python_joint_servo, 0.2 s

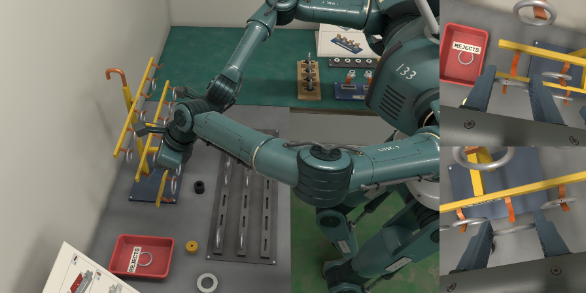R joints 96 13 -114 77 -110 59 -101, 613 -49 127, 49 -2 -87, -7 -100 -1, 51. L joints 102 26 -108 72 -97 59 -133, 663 147 221, 49 -4 -87, -7 -100 0, 41. Torso joints 414. Base. Camera 459 794 969, 5 -70 -72, -100 -4 -4
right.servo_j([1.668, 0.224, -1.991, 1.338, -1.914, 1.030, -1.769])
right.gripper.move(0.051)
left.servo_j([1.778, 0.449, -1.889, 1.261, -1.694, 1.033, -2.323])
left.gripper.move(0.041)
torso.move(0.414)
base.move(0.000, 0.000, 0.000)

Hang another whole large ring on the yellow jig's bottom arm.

right.servo_j([1.614, 0.189, -1.997, 1.227, -1.915, 0.985, -1.821])
right.gripper.move(0.045)
left.servo_j([1.728, 0.403, -1.887, 1.159, -1.693, 0.998, -2.367])
left.gripper.move(0.036)
